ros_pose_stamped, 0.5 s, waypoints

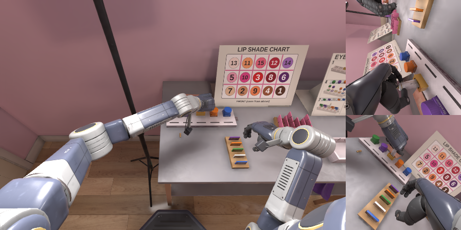R 404 -310 97, -1 0 -100, 98 19 -1, 43, tips 14 18 124, 23 76 125, 7 76 126, -10 40 66, -21 39 60. L 611 -139 80, 71 2 -70, -2 100 1, 7, tips 17 -32 106, 18 -63 108, 6 -44 67, -10 -42 60, -21 -41 54. Base. Head 0 53. Camera 108 -1 663, 60 0 -80, 0 -100 0
right_pose: {position: {x: 0.4042, y: -0.3097, z: 0.0966}, orientation: {x: -0.636, y: -0.772, z: 0.002, w: 0.002}}
right_gripper: {position: 0.0427}
right_thumb: {thumb_x: 0.0144, thumb_y: 0.0184, thumb_z: 0.1240}
right_index: {index_x: 0.0235, index_y: 0.0760, index_z: 0.1252}
right_middle: {middle_x: 0.0066, middle_y: 0.0763, middle_z: 0.1258}
right_ring: {ring_x: -0.0097, ring_y: 0.0403, ring_z: 0.0662}
right_little: {little_x: -0.0214, little_y: 0.0388, little_z: 0.0599}
left_pose: {position: {x: 0.6109, y: -0.1393, z: 0.0801}, orientation: {x: -0.008, y: 0.922, z: 0.009, w: 0.387}}
left_gripper: {position: 0.0068}
left_thumb: {thumb_x: 0.0171, thumb_y: -0.0316, thumb_z: 0.1064}
left_index: {index_x: 0.0178, index_y: -0.0625, index_z: 0.1077}
left_middle: {middle_x: 0.0062, middle_y: -0.0444, middle_z: 0.0673}
left_ring: {ring_x: -0.0100, ring_y: -0.0418, ring_z: 0.0599}
left_little: {little_x: -0.0215, little_y: -0.0407, little_z: 0.0539}
base: {forward: 0.0000, left: 0.0000, turn_left: 0.000}
head: {pan: 0.002, tilt: 0.920}

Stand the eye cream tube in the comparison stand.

right_pose: {position: {x: 0.4041, y: -0.3093, z: 0.0961}, orientation: {x: -0.640, y: -0.768, z: 0.003, w: 0.001}}
right_gripper: {position: 0.0431}
right_thumb: {thumb_x: 0.0139, thumb_y: 0.0181, thumb_z: 0.1240}
right_middle: {middle_x: 0.0066, middle_y: 0.0762, middle_z: 0.1259}
right_ring: {ring_x: -0.0097, ring_y: 0.0404, ring_z: 0.0657}
right_little: {little_x: -0.0212, little_y: 0.0388, little_z: 0.0600}
left_pose: {position: {x: 0.6108, y: -0.1392, z: 0.0798}, orientation: {x: -0.007, y: 0.922, z: 0.010, w: 0.387}}
left_gripper: {position: 0.0057}
left_thumb: {thumb_x: 0.0169, thumb_y: -0.0316, thumb_z: 0.1064}
left_middle: {middle_x: 0.0062, middle_y: -0.0444, middle_z: 0.0669}
left_ring: {ring_x: -0.0101, ring_y: -0.0417, ring_z: 0.0596}
left_little: {little_x: -0.0213, little_y: -0.0407, little_z: 0.0544}
base: {forward: 0.0000, left: 0.0004, turn_left: 0.000}
